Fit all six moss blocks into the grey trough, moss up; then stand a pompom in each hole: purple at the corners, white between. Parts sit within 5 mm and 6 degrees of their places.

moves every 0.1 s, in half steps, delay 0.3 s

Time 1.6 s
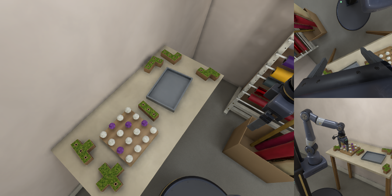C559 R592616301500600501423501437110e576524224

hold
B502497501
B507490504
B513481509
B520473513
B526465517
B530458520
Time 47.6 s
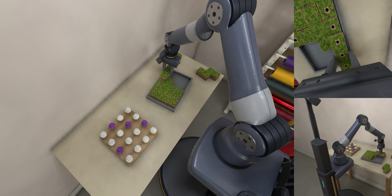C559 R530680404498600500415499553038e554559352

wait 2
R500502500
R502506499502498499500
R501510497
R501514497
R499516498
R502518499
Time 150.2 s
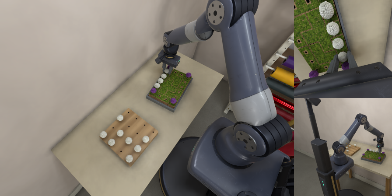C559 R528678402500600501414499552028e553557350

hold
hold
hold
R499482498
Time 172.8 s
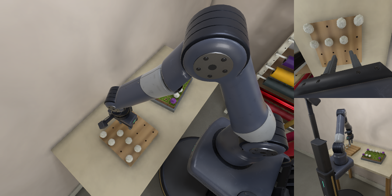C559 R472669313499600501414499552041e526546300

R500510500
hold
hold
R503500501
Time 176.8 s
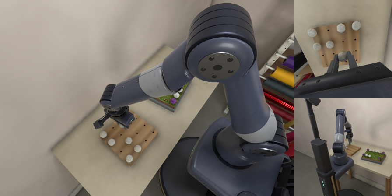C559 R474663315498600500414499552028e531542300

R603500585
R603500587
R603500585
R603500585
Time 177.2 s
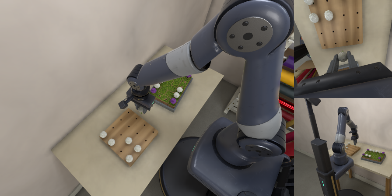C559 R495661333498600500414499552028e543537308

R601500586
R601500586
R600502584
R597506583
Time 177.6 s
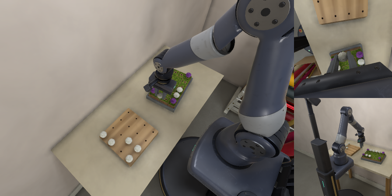C559 R517661351498600500414499552028e554534317

R582516572
R563528553
R539536535
R520538518
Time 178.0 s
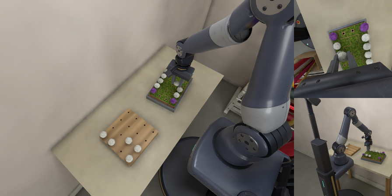C559 R539662370498600500414499552028e564535326

R507526506
R503514501502500499500
hold
R500502500
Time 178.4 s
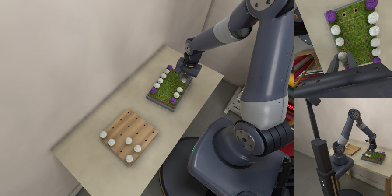C559 R549669378499600500414499552028e566539335

hold
hold
hold
hold
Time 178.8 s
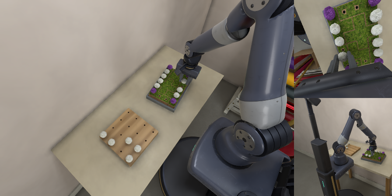C559 R549671378499600501414499552028e565540336

hold
R499500496
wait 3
R502502499
R500506500
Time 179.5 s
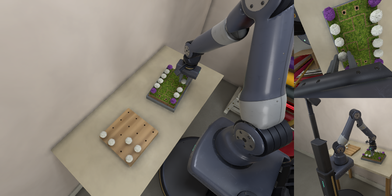C559 R549671378499600501414499552028e565540336

R500508500
R500508500
R502508499
R502510499
R502510499
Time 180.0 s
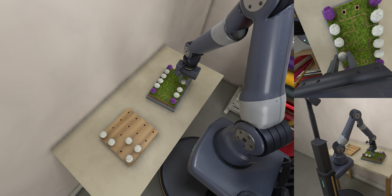C559 R549672378499600501414499552028e565541337

R500510500
R500508500
R500508500
R502510499
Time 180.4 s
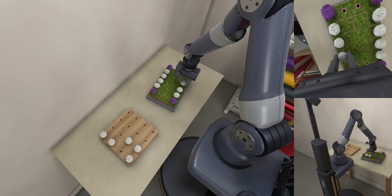C559 R549675378499600501414499552028e564542339

R502510499
R502510499
R499510498
R499506498500500500510
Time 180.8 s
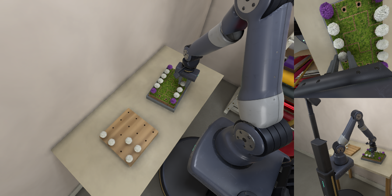C559 R549677378499600501414499552028e563544340

R500502500500500500509
hold
hold
hold
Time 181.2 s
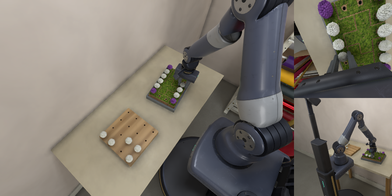C559 R549679378499600501414499552032e563545342

hold
R502482499
R502466499
R500458496
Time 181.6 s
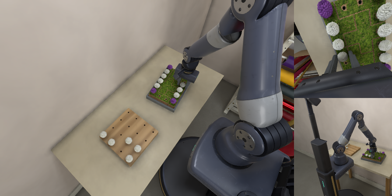C559 R549679378499600501414499552037e563545342

R495458493500500500504
R481468477
R462480456
R441490434
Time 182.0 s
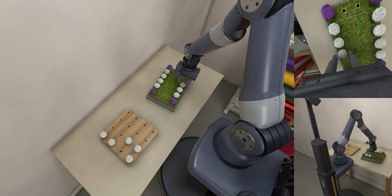C559 R549673378499600501414499552037e564541337

R426494417
R417498405
R415500404
R412500403
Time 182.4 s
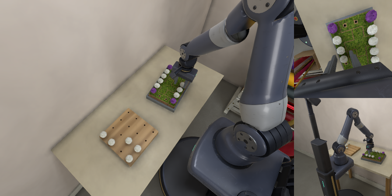C559 R540668369500600501414499552041e561537329

R411500401
R411500401
R411500401
R411500401
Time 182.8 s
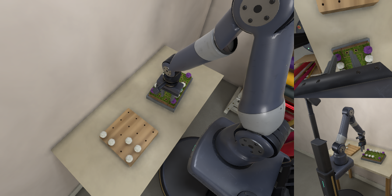C559 R521668348500600501414499552041e552536319

R412500403
R412500403
R413502405
R424508417
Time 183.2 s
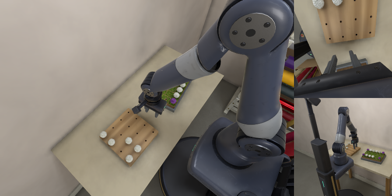C559 R502668327500600501414499552041e541537307

R437518430
R460526455
R481530477
R493522494
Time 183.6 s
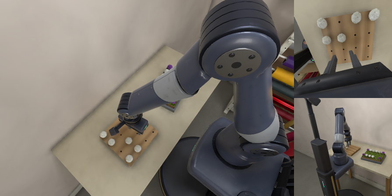C559 R483669307500600501414499552041e532541297

R499510498
R501502502
R503502501
hold
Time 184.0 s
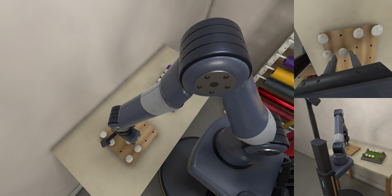C559 R477675300499600501414499552041e525546294

hold
hold
hold
hold
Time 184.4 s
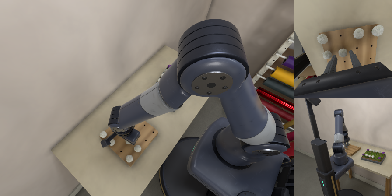C559 R477675300499600501414499552041e525546294

R503498501
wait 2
R503508501
R503520501
R500526500
R500526500
R502518499
R503508501
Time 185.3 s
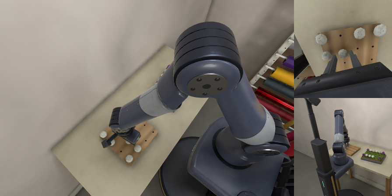C559 R477678300499600501414499552041e523547294

R503502501
hold
R503498501500498500478
hold
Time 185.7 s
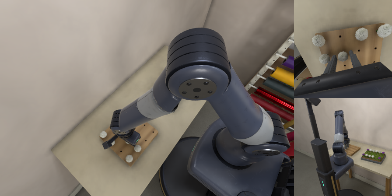C559 R477682300499600501414499552041e521550294

hold
hold
hold
hold
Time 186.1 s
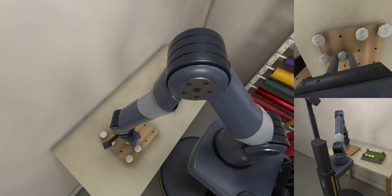C559 R477682300499600501414499551029e521550294

R502484499498502501500
R502464499
R504440505
R511424511
R529426532
R551440556
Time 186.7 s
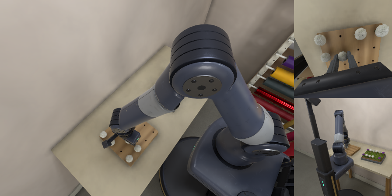C559 R477678300499600500414499552028e523548294

R569464577
R581484589
R585496594
R585500596
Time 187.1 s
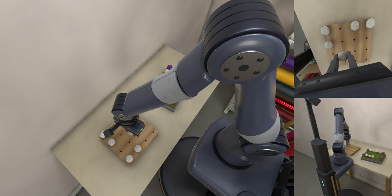C559 R483663307499600500414499552028e536538297

R586500598
R586500598
R586500598
R585500596
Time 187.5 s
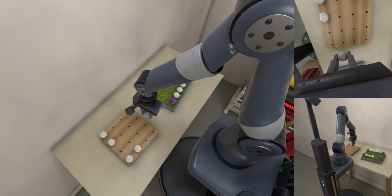C559 R501661327499600499414499552028e546534305

R585500596
R583500597
R584500599
R586502598
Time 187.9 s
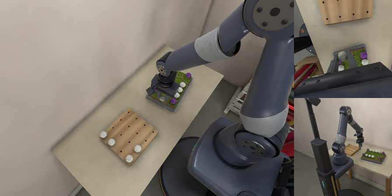C559 R520661348499600499414499552028e555533315

R583504597
R579508590
R565518576
R546528555
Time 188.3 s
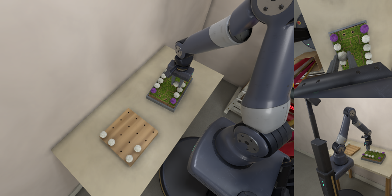C559 R538661369499600500414499552028e563534325

R527536533
R514536514
R504526505502500499500
R501512502
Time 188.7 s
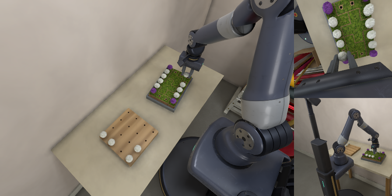C559 R552665385499600500414499552028e569539336

R500504500
hold
hold
R501500497
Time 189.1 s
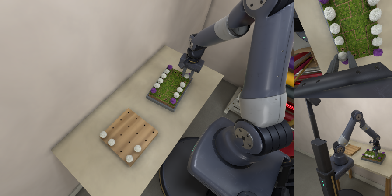C559 R554671387500600500414500552028e568542340

hold
hold
R500500500
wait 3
R499498498
hold
R501500497
R501500497
hold
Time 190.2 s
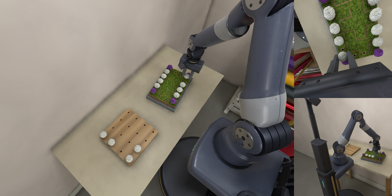C559 R554671387500600500414500552028e568543341

hold
R500502500
R501504497
R501508497502500499500
R502508499
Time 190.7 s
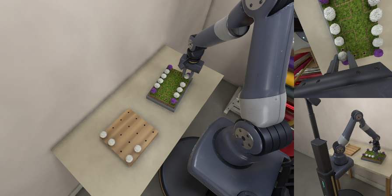C559 R554671387500600500414500552028e568543341

R500510500
R500510500
R502508499
R502508499
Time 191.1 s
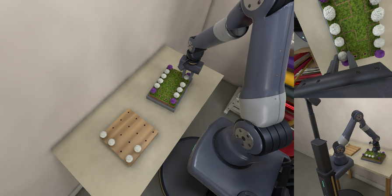C559 R554673386500600501414500552028e568543341

R501510497
R499510498
R500510500
R500508500
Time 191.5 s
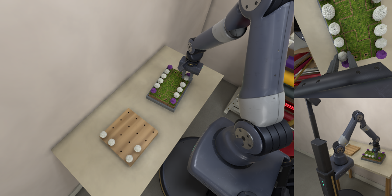C559 R554675387500600501414499552028e567545343

R502508499
R502510499
R502508499500500500510
R500502500500500500509
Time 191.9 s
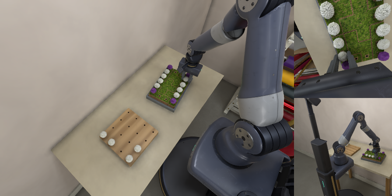C559 R554677387500600501414499552028e567546344

hold
hold
hold
hold
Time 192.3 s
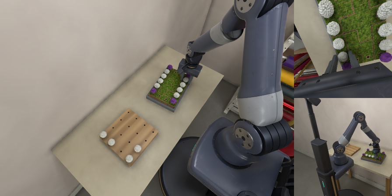C559 R554679387500600501414500552038e566547345

R499484498
R499468498501500502500
R501458497
R498458494500498500504
R485468476500496500500
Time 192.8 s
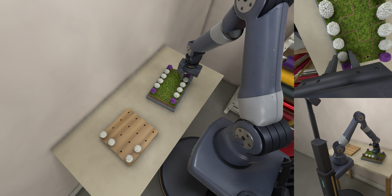C559 R554678387500600501414500552037e567546344

R470482456500494500500
R454490430500490500500
R441494411500486500500
R432496398498484501500
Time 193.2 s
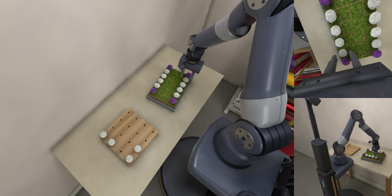C559 R553669384499600501414499550041e568541338

R430498394498482501500
R429500392500482500500
R427500391500484500500
R428500393498484501500
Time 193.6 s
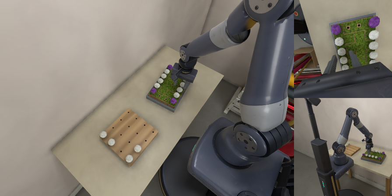C559 R540668366499600501409499542041e561536328

R428500393498482501500
R428500393499482503500
R428500393499484503500
R428500393498484501500
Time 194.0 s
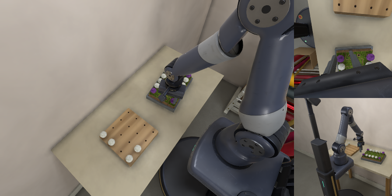C559 R524668343500600502405499530041e553534316

R428500394496484501500
R428500393496482501500
R430502398498484501500
R438510408498486501500
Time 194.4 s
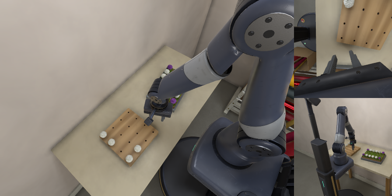C559 R508668320499600502402499517041e545534303

R449518427498488501500
R467526452498492501500
R483530477
R495522491
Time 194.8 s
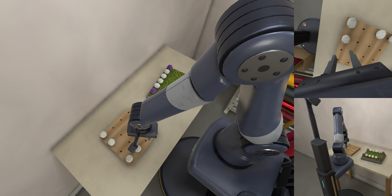C559 R493669298499600501400499506041e536537292

R499510498
R501504502
hold
hold
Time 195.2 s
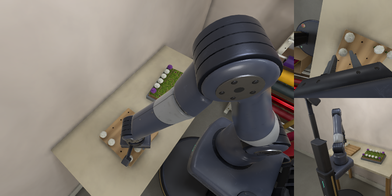C559 R488675291499600500400499502041e530542289

hold
hold
R503498501
R503498503
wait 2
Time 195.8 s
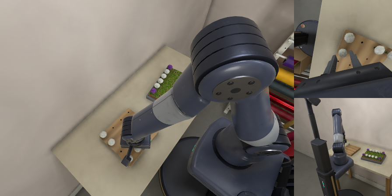C559 R488675291499600500400499502041e529542289

hold
R503510501
R503520501
R502528499
R502528499
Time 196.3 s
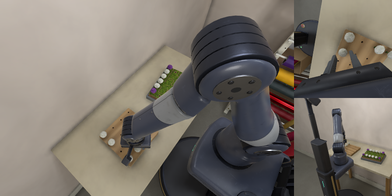C559 R488675291499600500400499502041e529542289

R502518499
R503506501
hold
R501500502
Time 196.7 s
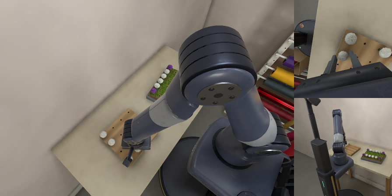C559 R488681291499600500400499502041e525546289

R501500502500498500478
hold
hold
R502498499
hold
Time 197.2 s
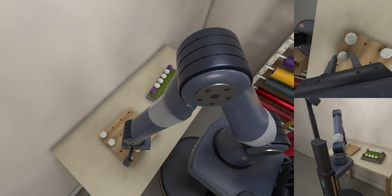C559 R488682291499600500400499501041e524547289

hold
hold
hold
R503482501
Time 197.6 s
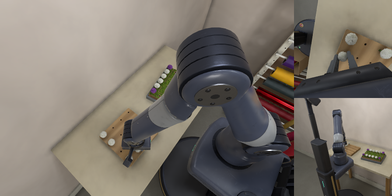C559 R488682291499600500400499501028e524547289

R503464501501502502500
R503448503
R505438509500498500500
R515444535499492498500
R526460563500488500500
R536478591500482500500
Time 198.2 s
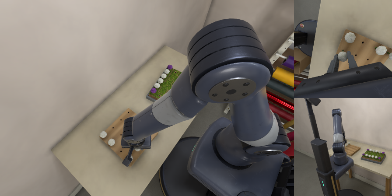C559 R488675291498600500400498502028e529542289

R544490612500476500500
R548496621502476499500
R548498623502474499500
R550500622502474499500
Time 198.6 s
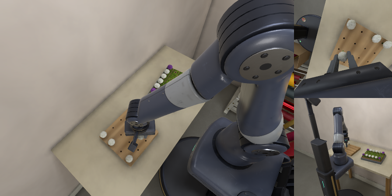C559 R493666304498600500400498493028e539536295

R549500620502474499500
R548500621502474499500
R545502620502476499500
R541508604502478499500
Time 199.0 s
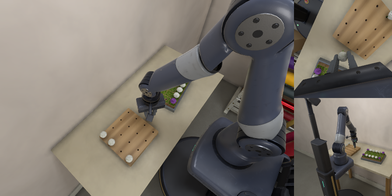C559 R503666330498600500403498474028e544536308

R534512584502482499500
R523518555502488499500
R512522532502494499500
R505518513
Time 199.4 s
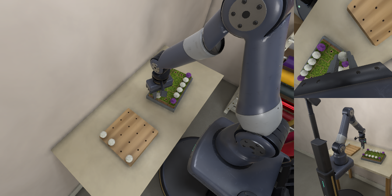C559 R513666355499600500410499457028e549538321

R501510504
hold
R499502498
hold
